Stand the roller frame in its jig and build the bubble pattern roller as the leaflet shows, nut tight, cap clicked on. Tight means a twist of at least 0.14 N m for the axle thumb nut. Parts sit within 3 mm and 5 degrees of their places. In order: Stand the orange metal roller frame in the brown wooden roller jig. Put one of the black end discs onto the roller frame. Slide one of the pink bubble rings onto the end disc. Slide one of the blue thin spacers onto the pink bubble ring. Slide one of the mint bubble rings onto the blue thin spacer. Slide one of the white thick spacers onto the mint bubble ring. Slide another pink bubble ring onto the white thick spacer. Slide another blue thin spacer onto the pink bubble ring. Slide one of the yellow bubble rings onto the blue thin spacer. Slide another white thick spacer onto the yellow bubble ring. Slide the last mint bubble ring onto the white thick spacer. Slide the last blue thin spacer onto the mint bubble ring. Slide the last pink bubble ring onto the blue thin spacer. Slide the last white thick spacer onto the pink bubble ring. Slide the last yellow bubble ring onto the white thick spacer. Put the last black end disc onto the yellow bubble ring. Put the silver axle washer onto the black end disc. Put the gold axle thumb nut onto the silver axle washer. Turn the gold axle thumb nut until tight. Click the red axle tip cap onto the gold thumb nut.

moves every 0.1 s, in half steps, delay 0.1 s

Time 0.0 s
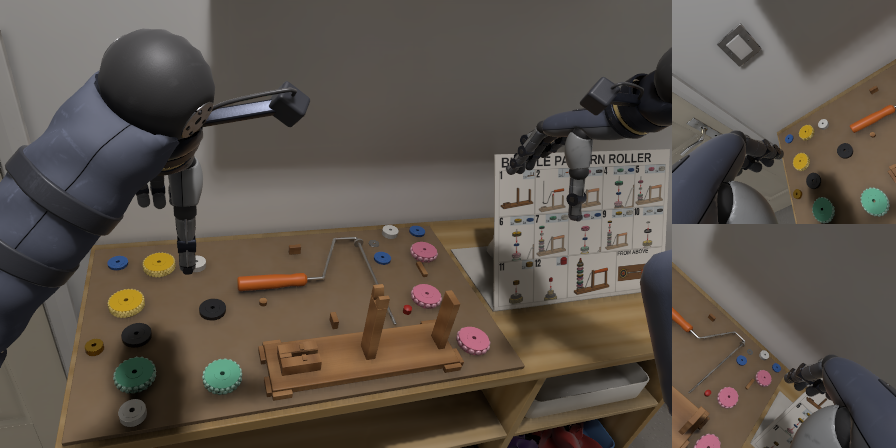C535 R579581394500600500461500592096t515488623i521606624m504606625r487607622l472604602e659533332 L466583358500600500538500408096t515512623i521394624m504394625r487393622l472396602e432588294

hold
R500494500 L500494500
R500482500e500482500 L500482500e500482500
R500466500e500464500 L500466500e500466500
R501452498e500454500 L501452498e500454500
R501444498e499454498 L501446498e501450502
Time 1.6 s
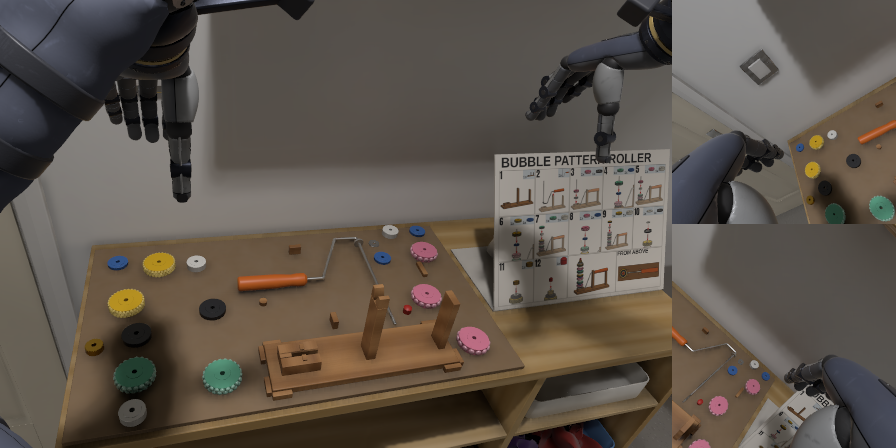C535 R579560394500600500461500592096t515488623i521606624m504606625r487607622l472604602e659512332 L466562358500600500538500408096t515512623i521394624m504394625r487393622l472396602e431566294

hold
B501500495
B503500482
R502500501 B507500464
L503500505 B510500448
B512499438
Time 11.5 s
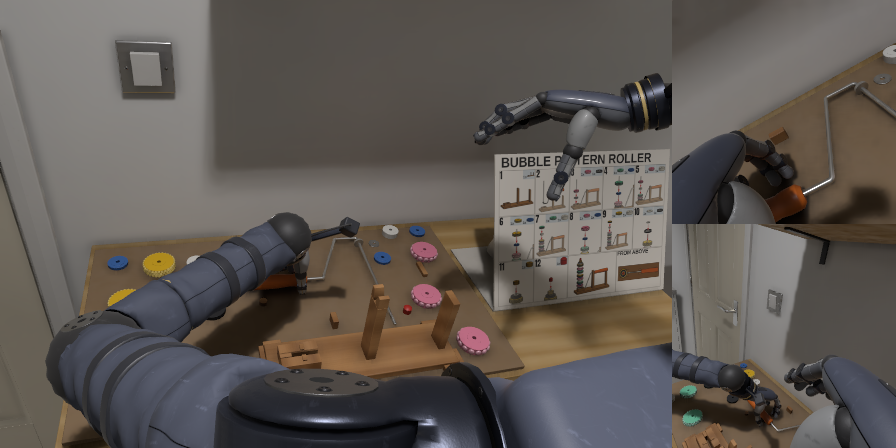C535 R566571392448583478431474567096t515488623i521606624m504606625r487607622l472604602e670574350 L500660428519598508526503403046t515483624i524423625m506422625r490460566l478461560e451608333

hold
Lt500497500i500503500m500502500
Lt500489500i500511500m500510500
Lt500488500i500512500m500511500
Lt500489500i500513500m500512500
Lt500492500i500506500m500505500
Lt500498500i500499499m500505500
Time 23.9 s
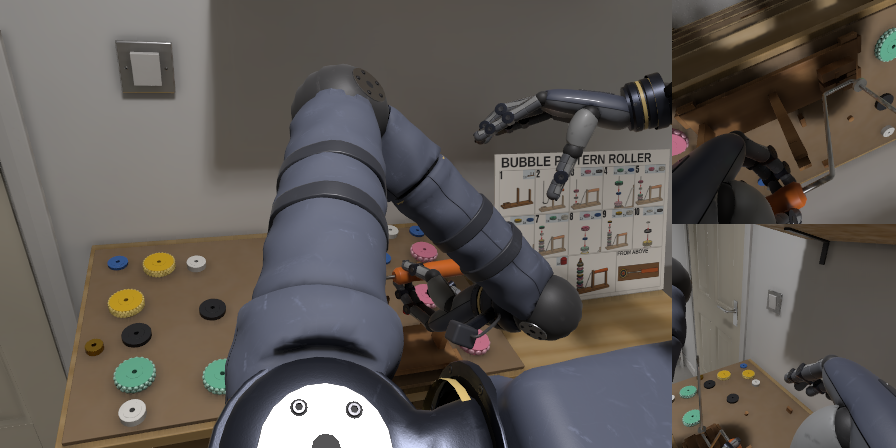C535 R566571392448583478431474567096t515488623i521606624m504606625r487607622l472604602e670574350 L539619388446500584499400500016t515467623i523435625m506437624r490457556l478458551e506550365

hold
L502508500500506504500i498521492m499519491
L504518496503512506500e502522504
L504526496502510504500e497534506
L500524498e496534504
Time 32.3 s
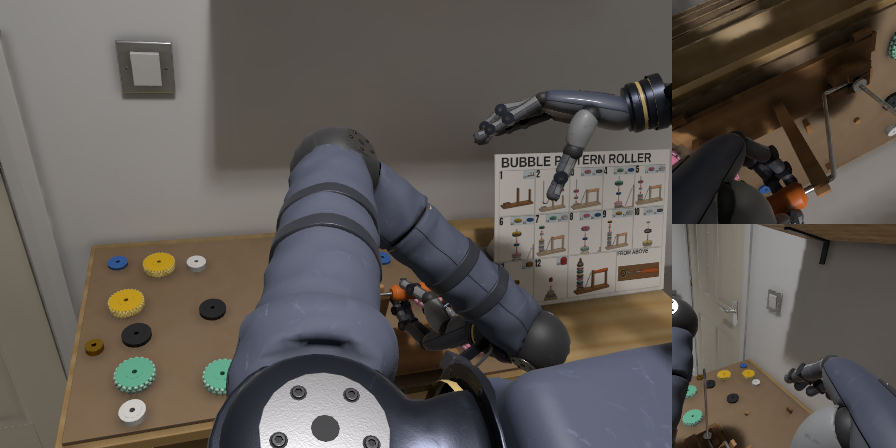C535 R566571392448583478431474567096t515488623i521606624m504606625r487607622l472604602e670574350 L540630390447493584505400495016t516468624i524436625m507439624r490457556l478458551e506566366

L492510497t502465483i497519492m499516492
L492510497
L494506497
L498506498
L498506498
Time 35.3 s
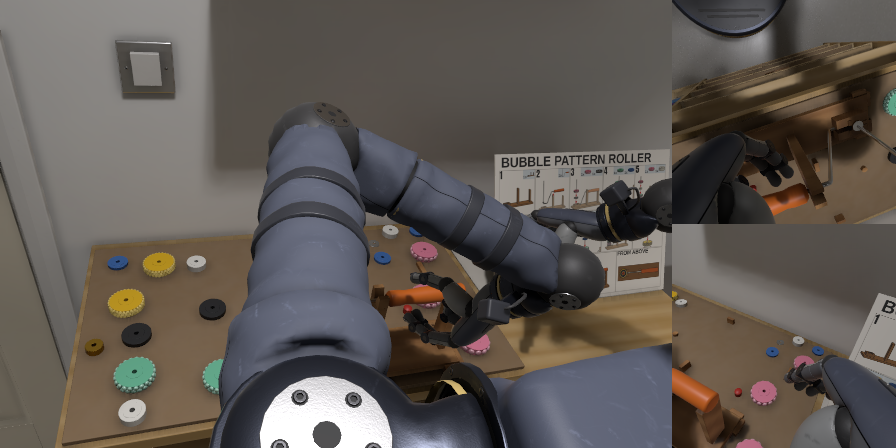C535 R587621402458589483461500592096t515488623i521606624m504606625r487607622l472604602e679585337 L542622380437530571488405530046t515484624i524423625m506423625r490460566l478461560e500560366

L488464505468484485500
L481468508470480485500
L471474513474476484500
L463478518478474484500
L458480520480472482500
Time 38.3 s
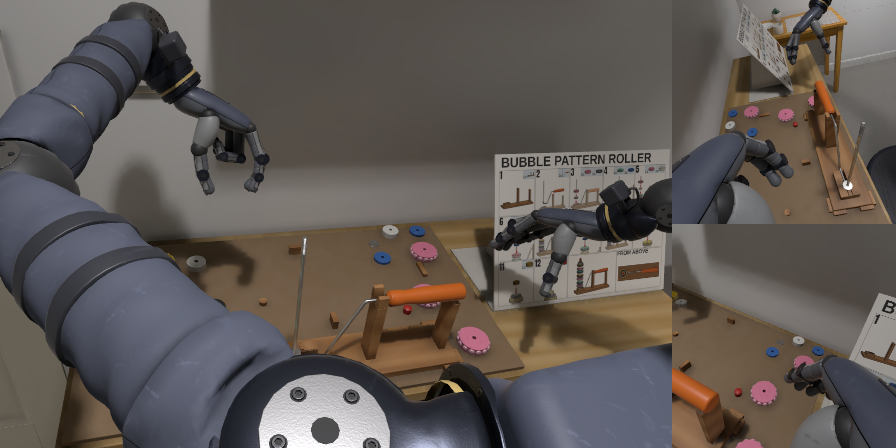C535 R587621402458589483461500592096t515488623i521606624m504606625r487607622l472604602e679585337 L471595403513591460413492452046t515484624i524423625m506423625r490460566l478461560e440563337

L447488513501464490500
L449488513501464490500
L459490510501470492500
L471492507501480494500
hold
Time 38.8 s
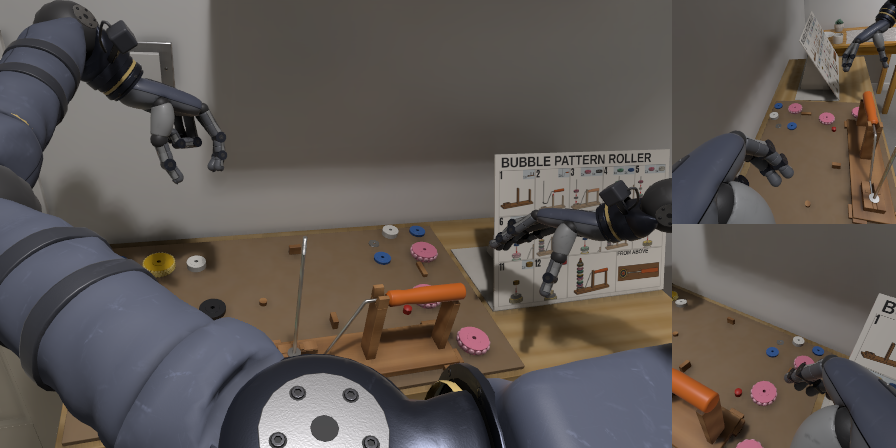C535 R587621402458589483461500592096t515488623i521606624m504606625r487607622l472604602e679585337 L459592406532589468431499428046t515484624i524423625m506423625r490460566l478461560e435564330

L496498502
L502500500500500500500
hold
hold
L500500500
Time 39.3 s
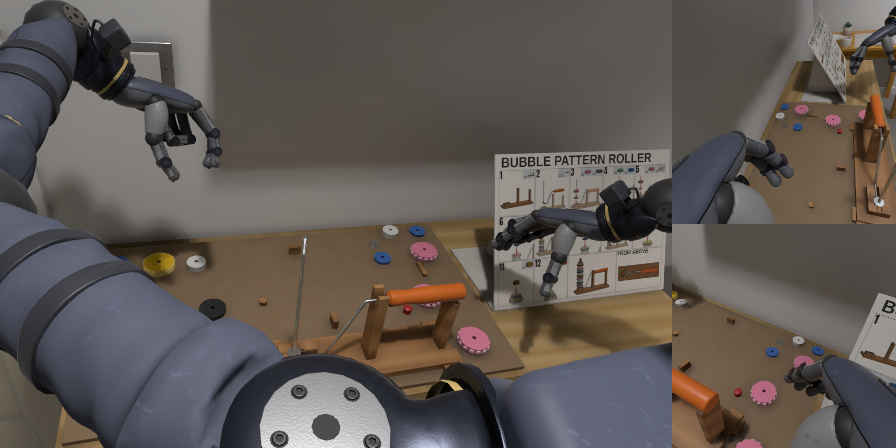C535 R587621402458589483461500592096t515488623i521606624m504606625r487607622l472604602e679585337 L458592406534589469432500426046t515484624i524423625m506423625r490460566l478461560e434564329

R504500498 L504500502 B500500501
R506500495 L506500501 B501500504
R505500493500502500500 L506500499500502500500 B503500507
R507500491 L506500499 B504500510
R511500489500502500500 L510500501500502500500 B504500512
R517500487500504500500 L516500503500504500500 B505500515
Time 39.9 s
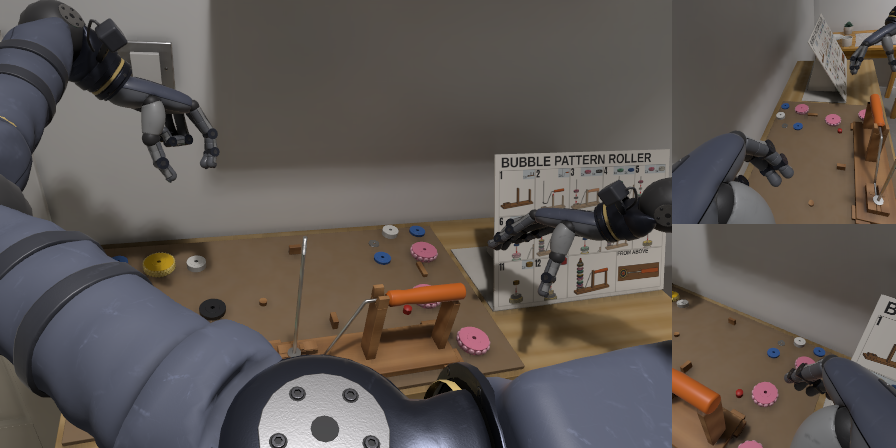C535 R586621402458589482460500592096t515488623i521606624m504606625r487607622l472604602e679585339 L457592406534589470433500426046t515484624i524423625m506423625r490460566l478461560e433565328

R521498485500504500500 L524500502500504500500 B506500517
R525500483500504500500 L528500506500506500500 B506500519
R529502481498506500500 L530500511500506500500 B506500520
R533500477498508500500 L534500511500506500500 B507500521
R538498478500508500500 L538500512500508500500 B508500522
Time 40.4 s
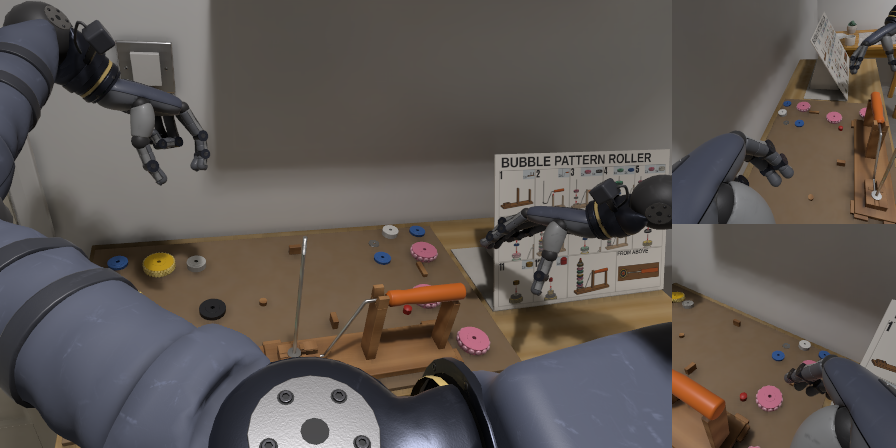C535 R583621403459589481458500591096t515488623i521606624m504606625r487607622l472604602e679583343 L454592404534589470435500424046t515484624i524423625m506423625r490460566l478461560e431565325

R540500478500508500500 L540500512500508500500e512496520 B508500524
R540502477500508500500 L542500515500508500500e512492518 B508500524
R541500476500508500500 L541500516500508500500 B508500524
R543498476500508500500 L545498517500510500500 B508500523
R544500475500508500500 L545500517500508500500 B508500523
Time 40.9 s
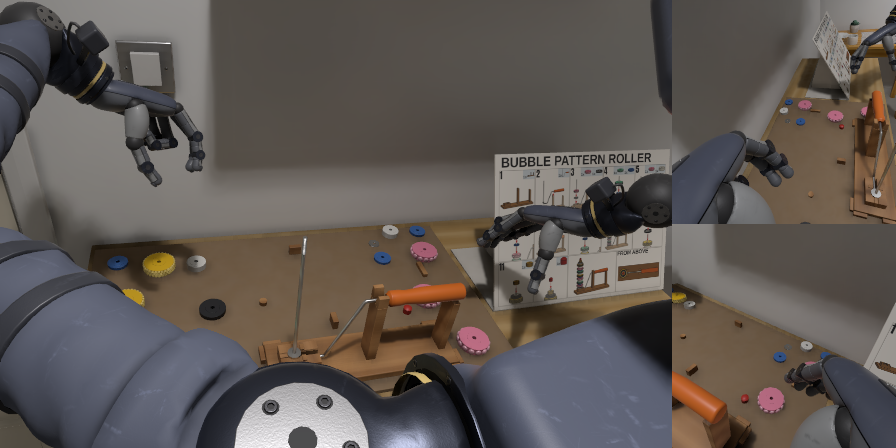C535 R582621403459589481458500591096t515488623i521606624m504606625r487607622l472604602e681579347 L453592403534589470435500424046t515484624i524423625m506423625r490460566l478461560e429564324

R542500478500508500500 L545500518500508500500 B508500522
R541500478500508500500 L542500519500508500500 B507500521
R539500479498508500500 L540500519500508500500 B506500519
R537500481498508500500 L538498517502508500500 B506500517
R535500483500508500500 L536498516502508500500 B505500515
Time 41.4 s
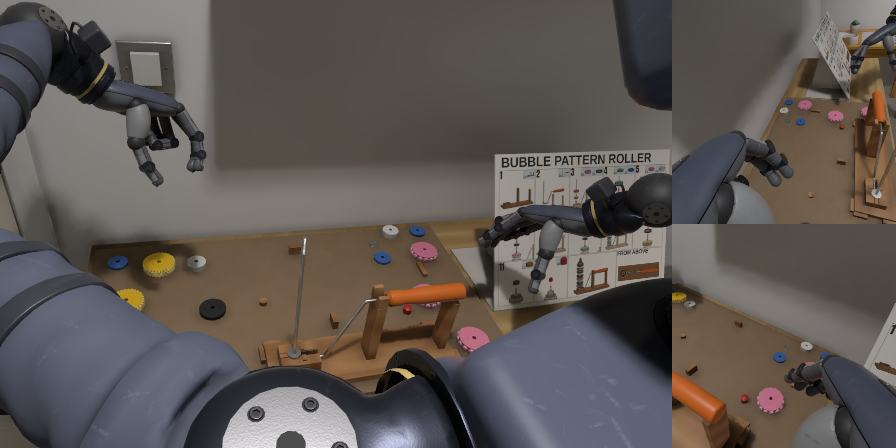C535 R582621403459589481458500591096t515488623i521606624m504606625r487607622l472604602e682573348 L454592403534589470435499424046t515484624i524423625m506423625r490460566l478461560e429564324

R531500485500508500500 L532500515500508500500 B504500512
R527500486500506500500 L528500515500506500500 B503500509
R522500490500504500500 L524500513500504500500 B503500507
R518500493500504500500 L519500510500504500500 B502500505
R513500496 L513500509
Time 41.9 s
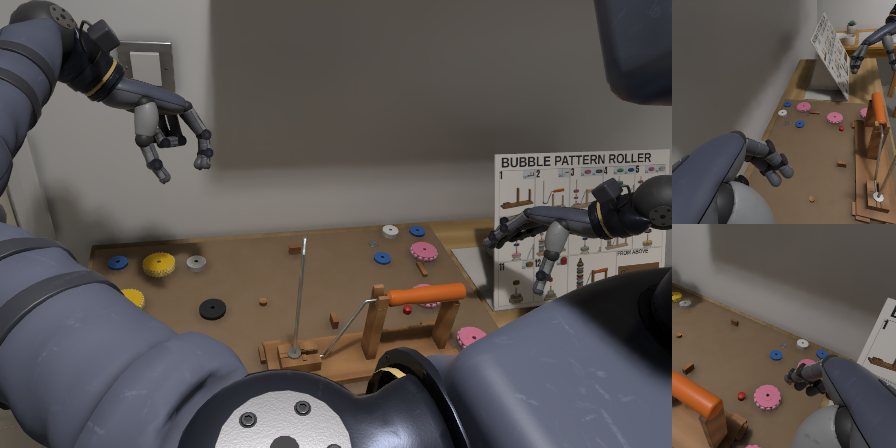C535 R584621403458589482459500591096t515488623i521606624m504606625r487607622l472604602e682567347 L456592405534589470434500425046t515484624i524423625m506423625r490460566l478461560e430564326

R511500496500502500500 L511500508500502500500e507494507
R509500496 L509498506e505492505
R507500497500502500500 L507498506500502500500
L502500502
hold
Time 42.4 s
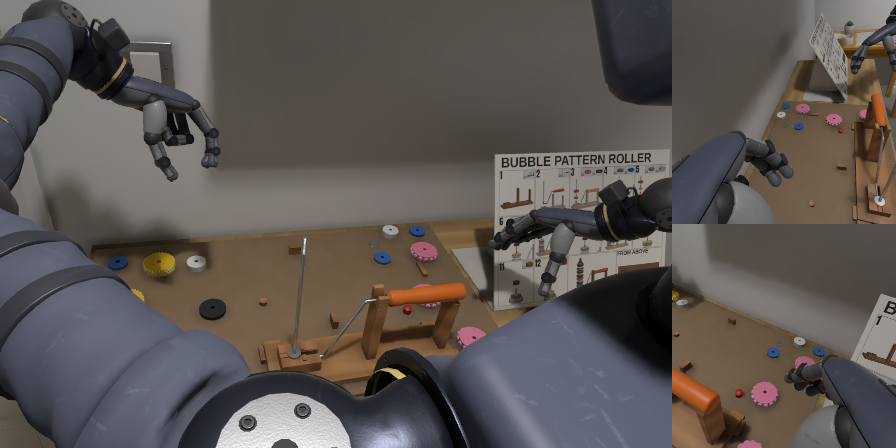C535 R586621402458589482461500592096t515488623i521606624m504606625r487607622l472604602e683565345 L458592407533589469433500426046t515484624i524423625m506423625r490460566l478461560e432563329

hold
hold
hold
Li500499500
Lt500504501i499495501m500505498
Lt500513502i497485502m499518487
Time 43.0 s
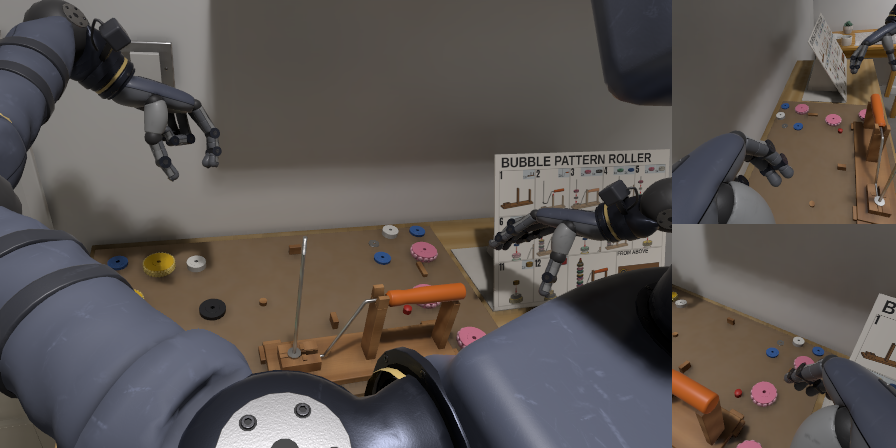C535 R587621402458589483461500592096t515488623i521606624m504606625r487607622l472604602e683565345 L458592407533589469432500426046t515484624i524422625m506423625r490460566l478461560e432563329

Lt500522500i495477500m499530469
Lt500523497i494479497m500525460
Li494488497m501513469
Lt500508498m501504484
Li498497499m501502493
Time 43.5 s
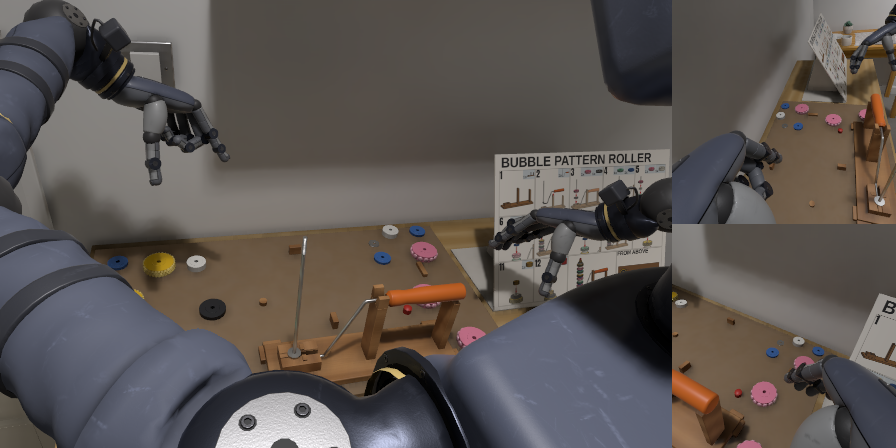C535 R587621402458589483461500592096t515488623i521606624m504606625r487607622l472604602e683565345 L458592407533589469433500426069t515510623i516397625m506456581r490460566l478461560e432563329

Lm500500495
Li500499500
hold
Ri499500500m500491500r500498500
Ri497500500m500470494r500475500l501490505
Ri495500500m501448474r501445484l504460505
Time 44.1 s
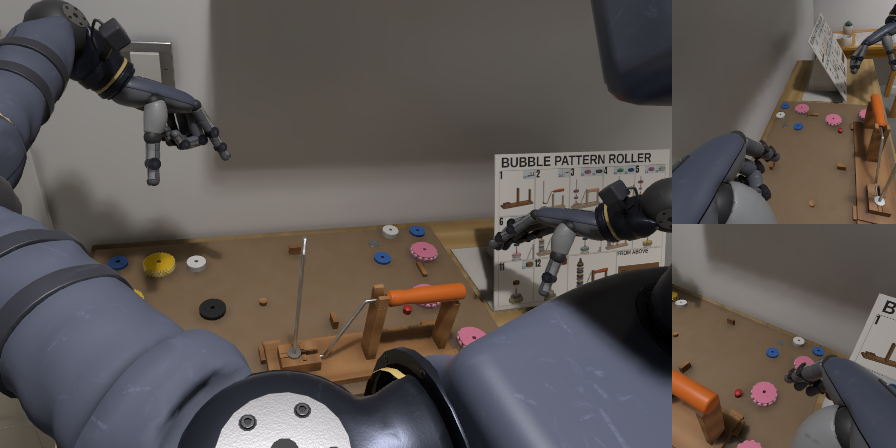C535 R587621402458589483461500592096t515488623i521606624m504604625r487606622l472604602e683565345 L458592407533589469433500426072t515512623i515394624m506456575r490460566l478461560e432563329

Ri495500500m502450454r502442458l507438483
Rm502471458r502463446l506449456
Rm501491476r501488463l503477457
Rr501499486l500498475
Rm500500498r500501497l500501494
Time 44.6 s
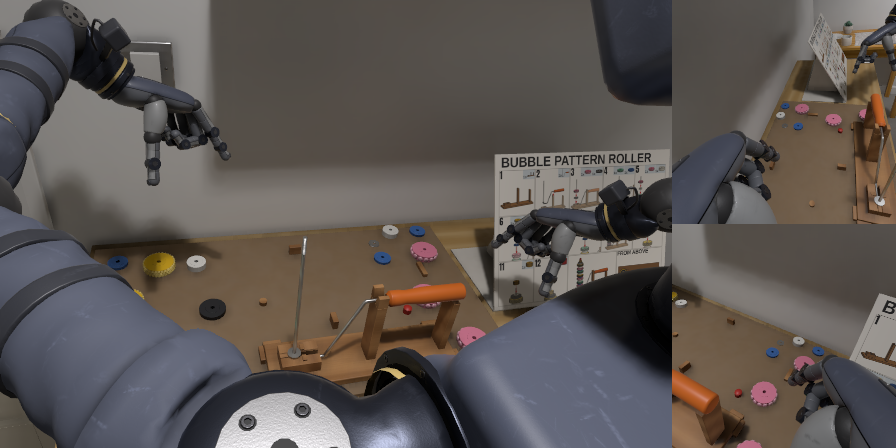C535 R587621402458589483461500592072t515488623i515605624m506544577r490540570l479537569e683565345 L458592407533589469433500426073t515512623i515394624m506456575r490460566l478461560e432563329

Rr500500499l501500498
Rr500500499l501500498
hold
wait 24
L502520502t500487502i500512502
L502546502500498500500t500483501i500517500
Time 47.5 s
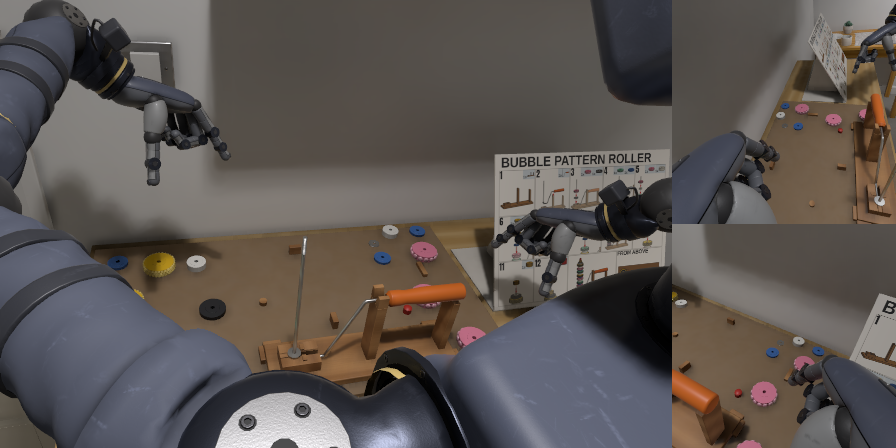C535 R587621402458589483461500592072t515488623i515605624m506544575r490540566l479539560e683565345 L458592407533589469433500426072t515512623i515395624m506456575r490460566l478461560e432563329

L501572504t500485498i500515497
L501586506500496500500t500490492i500512487
L503594507500496500500i500505492
L503596507500496500500i500503493e503538496
L503596507500496500500t500496493i500501497e506536499
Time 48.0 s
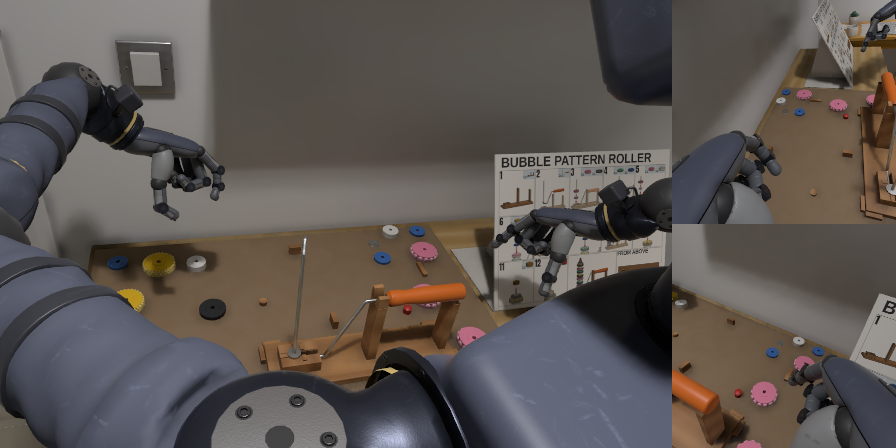C535 R586621402458589483461500592072t515488623i515605624m506544575r490540566l479539560e683565345 L459613408534589470434499425040t515491617i515417615m506456575r490460566l478461560e431573328

L503594507502496500500t500492498i500507499m500500499r500500499l500500499e508540502
L503594507502496500500t500498497i500501499m500501500r499500500l501500500e511542504
L503596507500496500500t500496500i500504499m500500499r500500499e517544505
L503594507500496500500t501490498i502509497m500500497r500500498l500499498e521542508
L503590505500496500500t500500499i500500499m501500500r501500500l500499500
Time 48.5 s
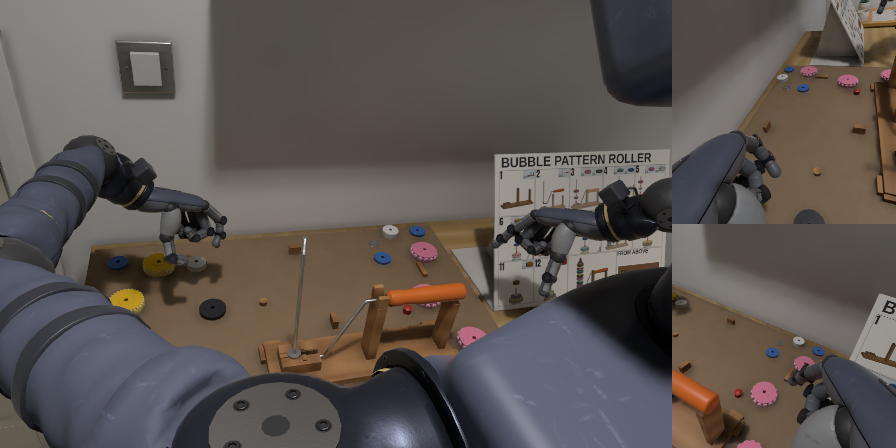C535 R586621402458589483461500592072t515488623i515605624m506544575r490540566l479539560e683565345 L459639410535589471437500422031t515485613i515422612m506456574r490460565l479461559e434583330

L501572504502496500500t500505498i499494500m500500501r500500501l500500501
L502550502m500500502
L500524502
L502508500500500500500
L500500500
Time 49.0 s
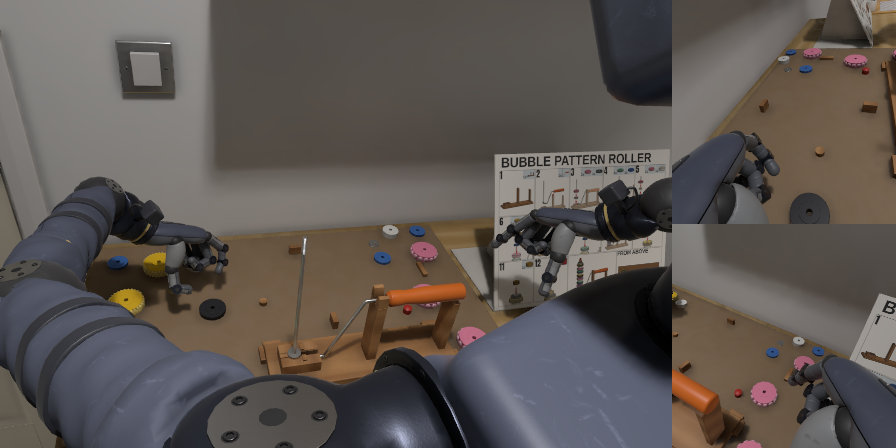C535 R586621402458589483461500592072t515488623i515605624m506544575r490540566l479539560e683565345 L460653411536589472439500421035t515488611i515419612m506456574r490460566l479461560e439592332

hold
hold
hold
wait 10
L507520493
L515542487
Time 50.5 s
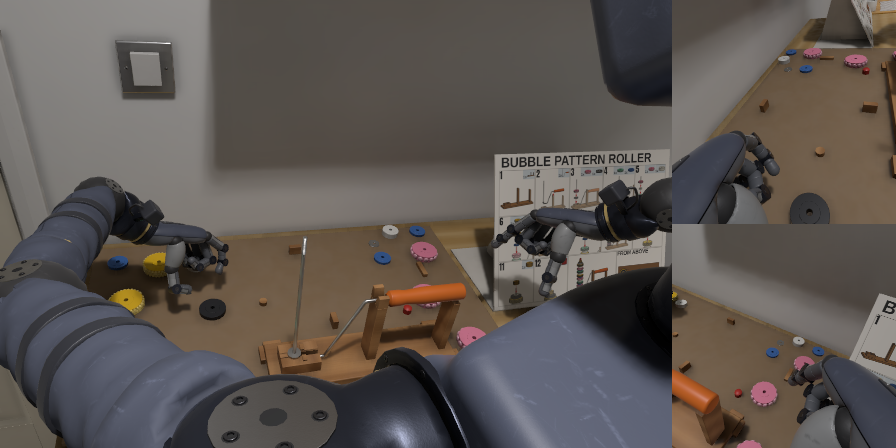C535 R587621402458589483461500592072t515488623i515605624m506544575r490540566l479539560e683565345 L460653411536589472439500421036t515488611i515419612m506456574r490460566l479461560e439592332

L518552483
L517548485
L515536489
L510524492
L505510497
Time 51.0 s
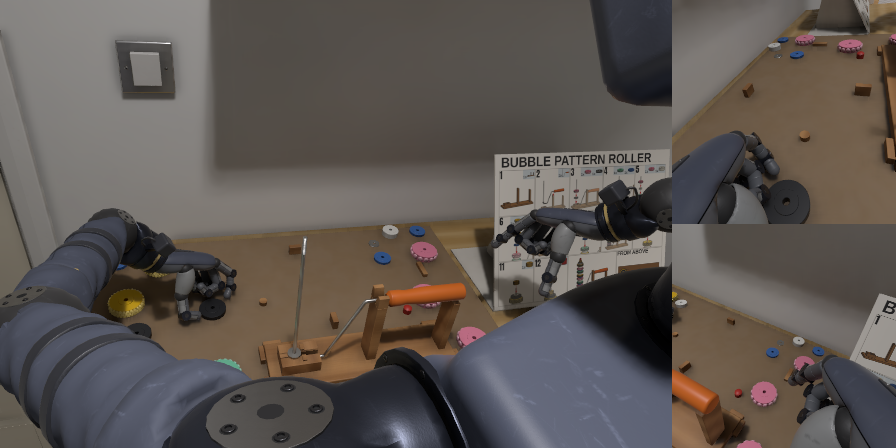C535 R586621402458589483461500592072t515488623i515605624m506544575r490540566l479539560e683565345 L464665407536589472439500421036t515488611i515419612m506456574r490460566l479461560e440598330

L502504498
hold
Lt499499500
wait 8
Li501500501
hold
Lt500498498i501503497
L500506498t501495496i501505496
L502508498i500504496
Lt501496497i500503498
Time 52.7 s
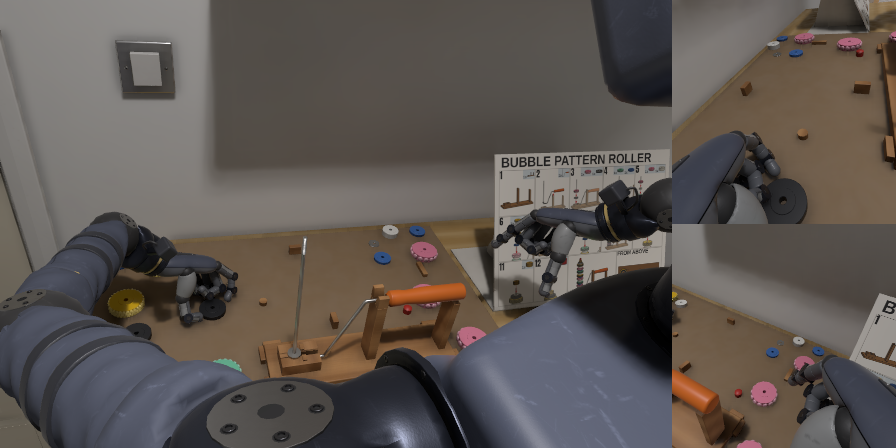C535 R587621402458589483461500592072t515488623i515605624m506544575r490540566l479539560e683565345 L464666407536589472439500421031t516485609i516422609m506456574r490460566l479461560e440598330

Lt500495499i500505499
Lt500495500
Lt500499500i500501500
L500486500t500497499i500503499m500500498r500500499l500500499e492486498
L500468500t501493498i501507497m500500497r500500497l501500497
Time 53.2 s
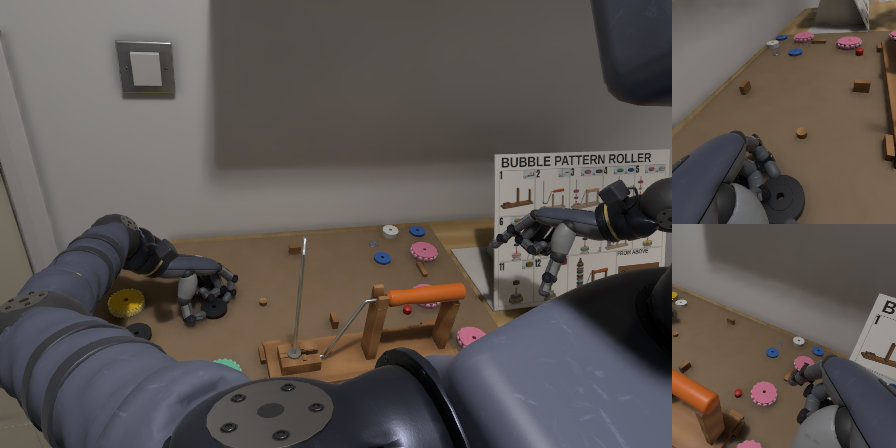C535 R587621402458589483461500592072t515488623i515605624m506544575r490540566l479539560e683565345 L465666407536589472439500421025t516481607i516425608m506456574r490460566l479461560e440599330

L500446498t501492498i502508497m500500497
L505430495i502509498m500500497r500500497l501500497
L517418487t500492498i501508498m500500497r500500497l501500497
L529412479500502500500m500500497e463454470
L536410475m500500497r500500497l500500498
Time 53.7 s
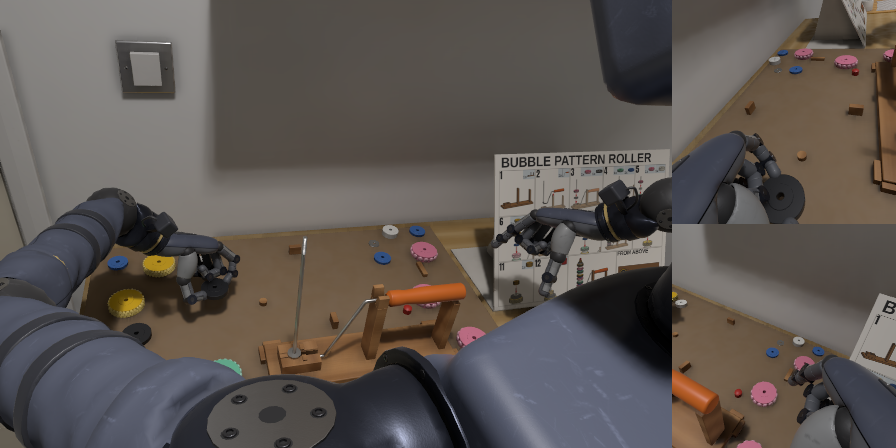C535 R586621402458589483461500592072t515488623i515605624m506544575r490540566l479539560e683565345 L466652406536589472439500421024t516480606i517426607m506456570r490460562l479461556e434591325

L538410471498504500500
L541412469i501508498m500500497r500499497l500500498
L540412471
L540412471500502498500t501491498m500500497l500499498e483460482
L540412471500504498500e486454487
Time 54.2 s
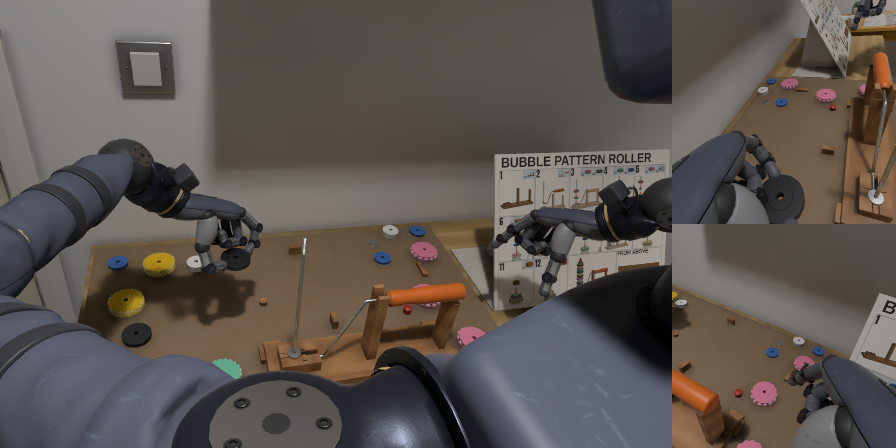C535 R587621402458589483461500592072t515488623i515605624m506544575r490540566l479539560e683565345 L476628398535589471437499422024t516480606i516426607m506456565r490460558l479461553e426580318

L542412472m500499498r499499499l500499499e490460490
L542412472498504500500e493464493
L543412470
L544418466500502500500r500498499l500499499
L542444465500502500500
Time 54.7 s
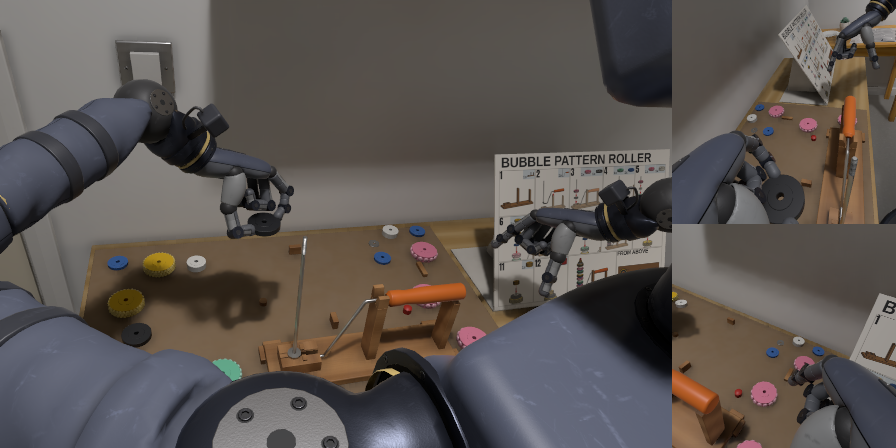C535 R587621402458589483461500592072t515488623i515605624m506544575r490540566l479539560e683565345 L488605391534589470435500424025t517480606i516426607m506455563r490459557l478459551e424570315

L536476471
L522498482
L507502493
hold
hold
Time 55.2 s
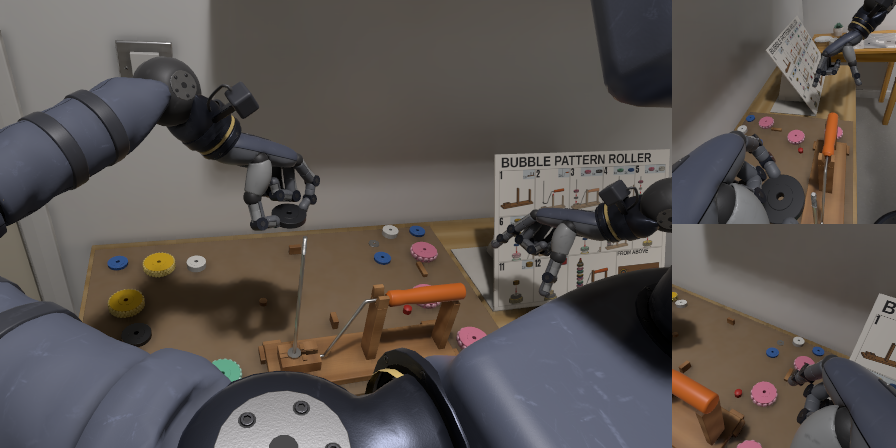C535 R587621402458589483461500592072t515488623i515605624m506544575r490540566l479539560e683565345 L495597385534589470434500424025t517480606i516426607m506455563r490457556l478458551e423567314

hold
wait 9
L502500498500500498500
L510500490507500493500
L518500479513500488500
L521504476513500488500
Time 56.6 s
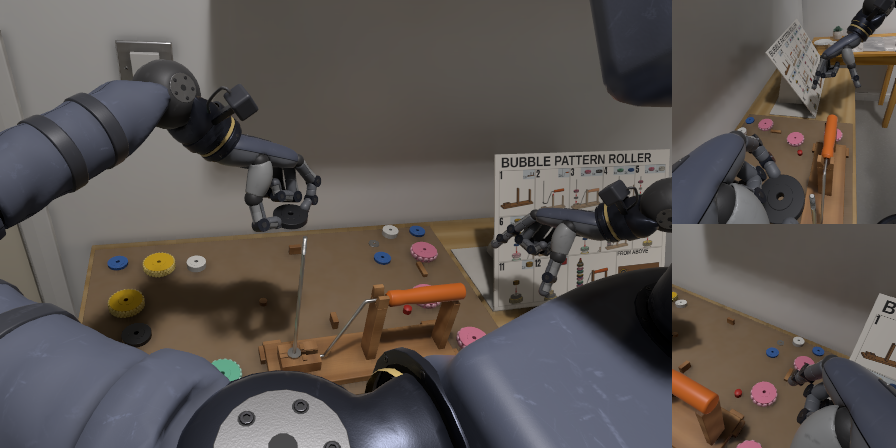C535 R587621402458589483461500592072t515488623i515605624m506544575r490540566l479539560e683565345 L496598384536589472434503425025t517480606i516426607m506455563r490457556l478458551e422568313

L523506478511500488500
L517508485507500493500
L510508490
L505508495
L503506496
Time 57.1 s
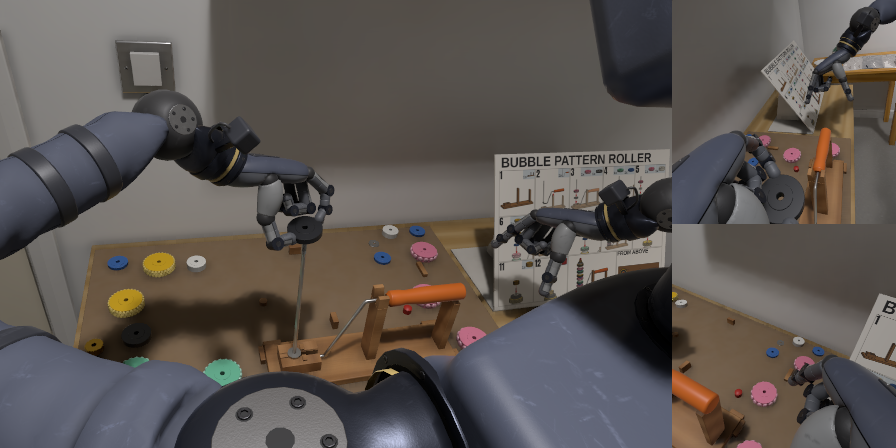C535 R587621402458589483461500592072t515488623i515605624m506544575r490540566l479539560e683565345 L501599380542588479435514425025t517480606i516426607m506455563r490457556l478458551e420571307

L500506500
L500508500
L500510500
L500508500
hold
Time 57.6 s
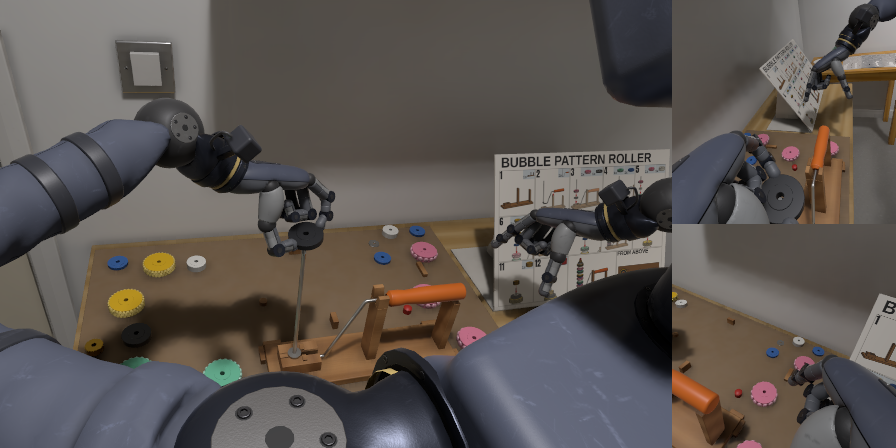C535 R586621402458589483461500592072t515488623i515605624m506544575r490540566l479539560e683565345 L501601379542588479435514425025t517480606i516426607m506455563r490457556l478458551e420572307

hold
L500500500
hold
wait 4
L500510500e500496500
L500520498
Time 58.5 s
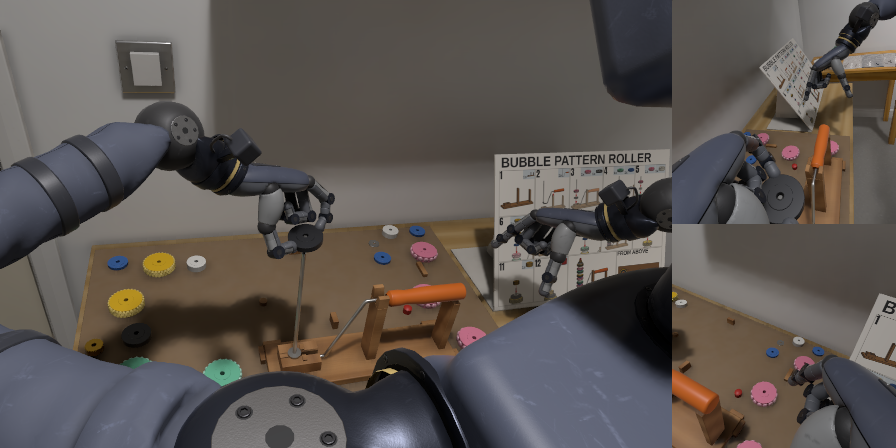C535 R586621402458589483461500592072t515488623i515605624m506544575r490540566l479539560e683565345 L501602379542588479435514425025t517480606i516426607m506455563r490457556l478458551e420572307

L500524498
L498524498
L498520500
L500516500
L500510500
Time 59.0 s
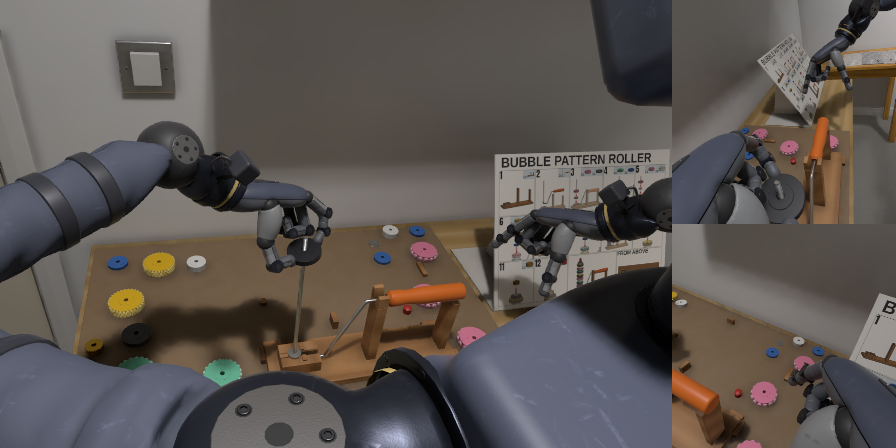C535 R587621402458589483461500592072t515488623i515605624m506544575r490540566l479539560e683565345 L501608379542588479435514425025t517480606i516426607m506455563r490457556l478458551e420573306

hold
hold
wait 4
L500520500495500503500
L502542500491500506500
L502568500488500510500
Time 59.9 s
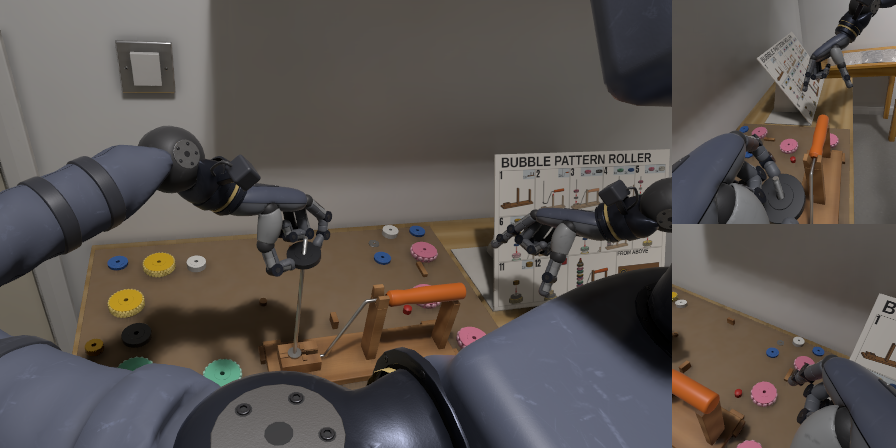C535 R587621402458589483461500592072t515488623i515605624m506544575r490540566l479539560e683565345 L501610379542588478435512425024t517480606i516426607m506455563r490457556l478458551e421574307

L502586502490500510500t501493498i501507498e509518518
L500596500e508524512
L500594500
L500594498
L500594498
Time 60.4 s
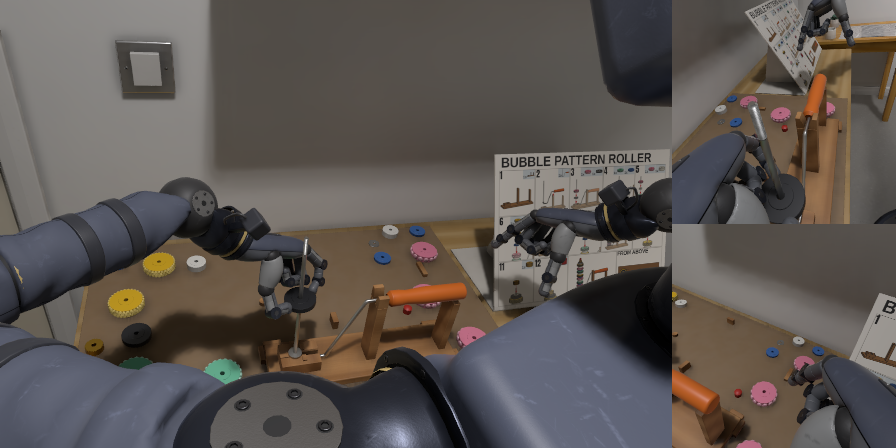C535 R587621402458589483461500592072t515488623i515605624m506544575r490540566l479539560e683565345 L501632379536589472434503425025t517480606i516426607m506455563r490457556l478458551e423580310

L498596500
L500590500
L500566500
L500536500e505512503
L500514500e503502505
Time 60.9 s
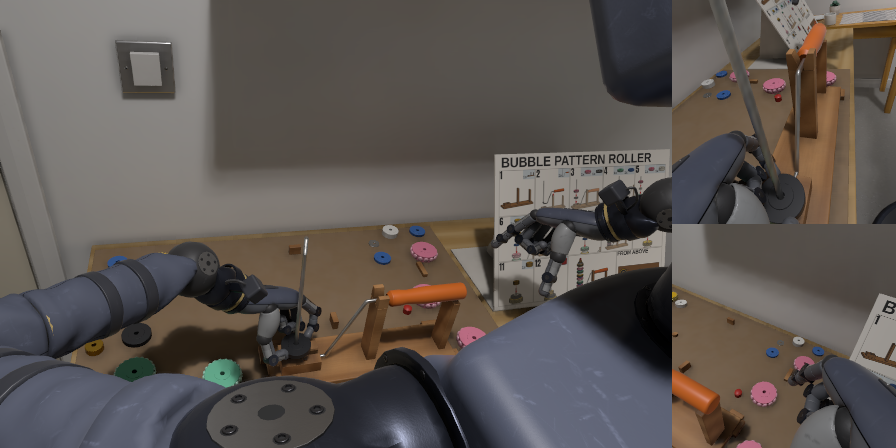C535 R587621402458589483461500592072t515488623i515605624m506544575r490540566l479539560e683565345 L501655379537589472434503425025t517480606i516426607m506455563r490457556l478458551e426592311

Le500496502
hold
hold
hold
hold
hold
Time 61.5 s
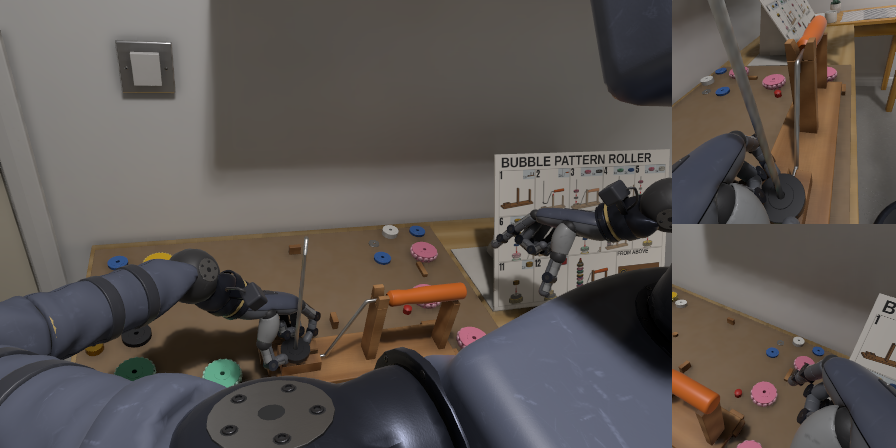C535 R587621402458589483461500592072t515488623i515605624m506544575r490540566l479539560e683565345 L501657379536589472434503425025t518480606i516426607m506455563r490457556l478458551e426592312

hold
hold
hold
hold
hold
hold
hold
Lt499494499
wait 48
Lt498493498
hold
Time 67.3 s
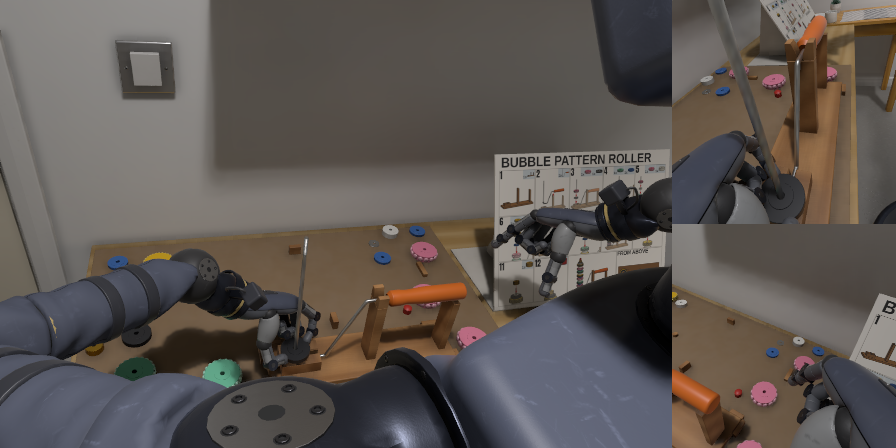C535 R587621402458589483461500592072t515488623i515605624m506544575r490540566l479539560e683565345 L501657379536589472434503425025t517480606i516426607m506455563r490457556l478458551e426592312

Rt500502500i500496501 Lt499494499i501506499
R498514500500498500500t500510501i500484501 Lt500498500i500503500
R498536502500496500500t500513501i500484499 Lt501500500i499500500
R495560503500492500500t500513499i500494500 L500502500t500502500i500499499
R495578503500490500500t500506500i500498498 Lt499503500i500498499
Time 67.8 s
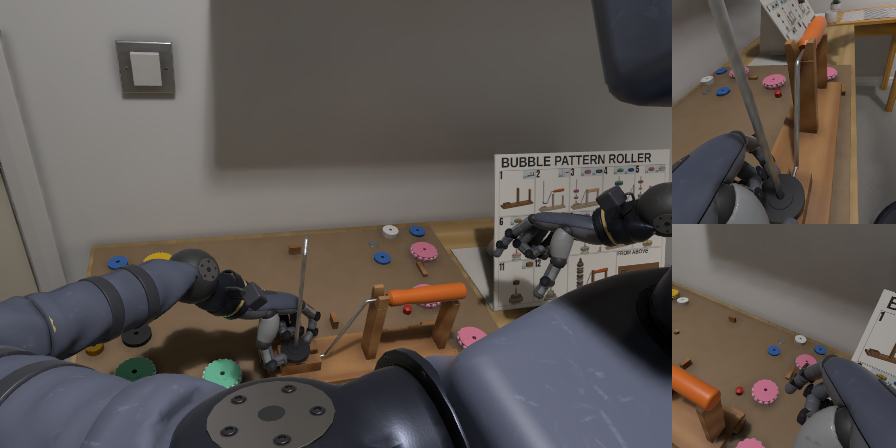C535 R586624402458589482460500592055t515497624i515591625m506544575r490540566l479539560e683566346 L501657379536589472434503425025t516480606i516425608m506455563r490457556l478458551e426592312

R495588503500490500500t500504498i500499499 L495496505t498504501i499497501
R495590503500490500500t500505501i500494500m500500499r500500499l500501499 L485486513t499506503i499495504m500501504r500501502l500501501
R496576501500492500500t500501500i500499500r500501500 L470468527t500504503i499497503m500502507r500502506l501502505
R498556502500494500500t497500500i500501500r500500501 L456454538t500502502m500502507r500501505l500501504
R498530500t497499499r500500501 L445442530500492500500m500500506r500501503l501501506
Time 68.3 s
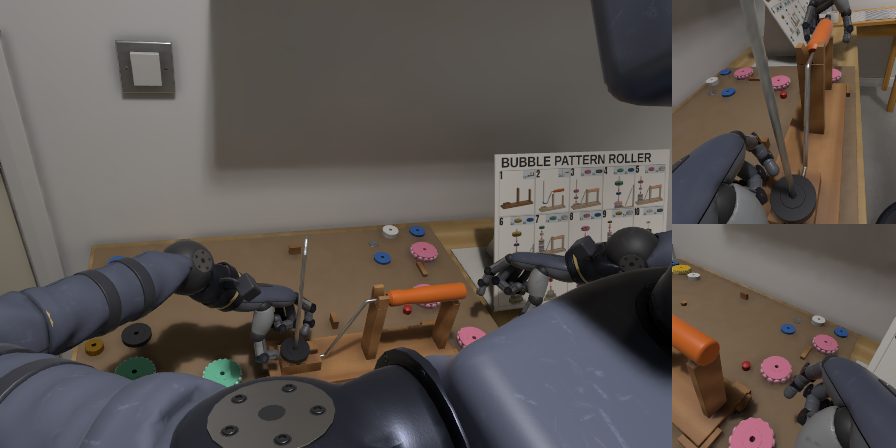C535 R585646403460589478452500588044t515506624i515587624m506544574r490540566l479539560e679574353 L498654382536589472434503425034t515487609i515420611m506456566r490458558l478460552e426591312

Rm500500501 L443432509498484500500m500499505r500500502
R500500498 L444428483498476502500r500500502l501501504
L448426465498470502500r500500502l500500502
L452428456498466502500r500500502e468446414
L452430454498466502500r500500502
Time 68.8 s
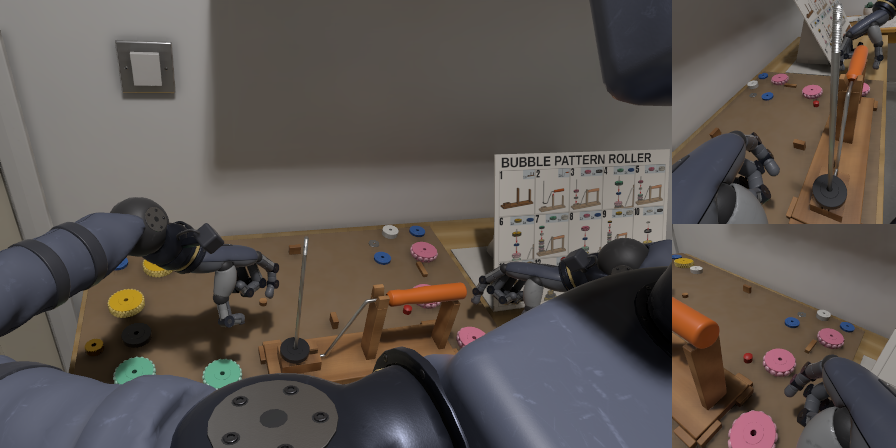C535 R585650403460589477451500587046t512505623i515589623m506544575r490540567l479539559e679576354 L484636382540589478448502415034t515487609i515420611m506456574r490459563l479461559e420581301

L452430456498466502500
L454430456498466500500r500501501
L461440462498472500500r500501501
L471456472498480500500
L485476485500490500500
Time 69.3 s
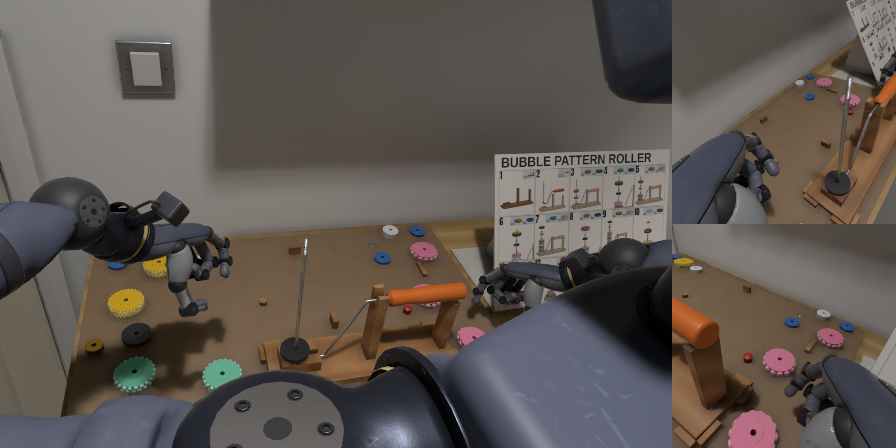C535 R585650403460589477451500587046t512505623i515589623m506544575r490540567l479539559e679576354 L472618371544589489476500403034t515487609i515420611m506456574r490460566l478461559e416571278

L495492495
hold
hold
R491518494
R482538490500498500500
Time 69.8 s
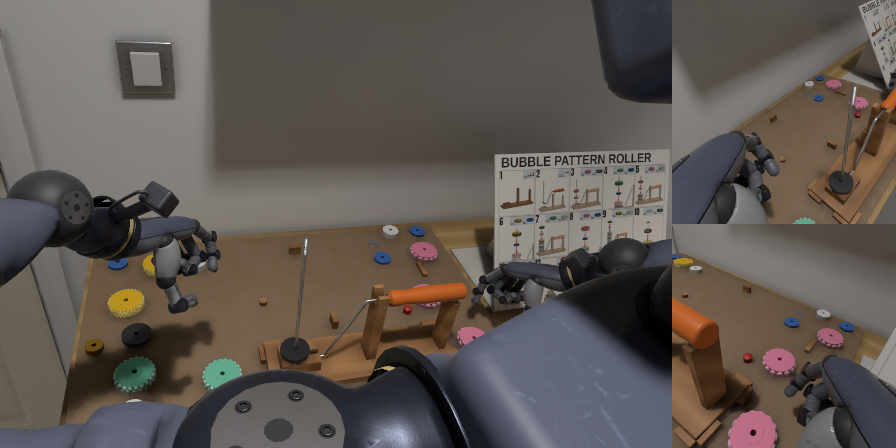C535 R585650403460589477451500587046t512505623i515589623m506544575r490540567l479539559e679576354 L470615369545589492481500402034t515487609i515420611m506456574r490460566l478461559e416570274

R478550487
R480548490
R484536491
R489522494
R496510497
